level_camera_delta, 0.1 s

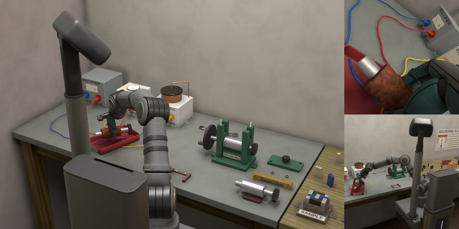R -247 916 1656, 1 100 0, -34 0 94, 31, tips 13 17 105, 18 59 106, 4 60 106. Base. Camera 961, -1 45 89, 100 1 0

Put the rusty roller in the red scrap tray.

R500514500500499499485t502524494i499484496m500490497 B500500500
